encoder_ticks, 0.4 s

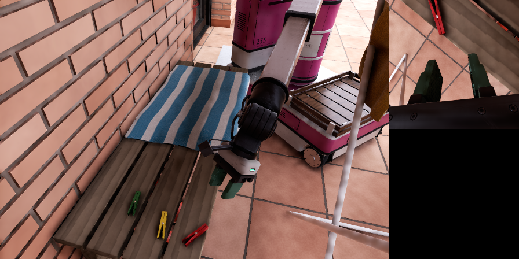R joints 55 78 287 288 -16 -51 40, 575 -992 87, 9 -50 -86, -100 -5 -7, 40. Camera 901 -1257 623, -66 38 -65, 49 87 0
2679,2937,287,288,1865,1470,2503,40

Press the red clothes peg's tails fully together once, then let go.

2678,2937,306,308,1859,1467,2421,40
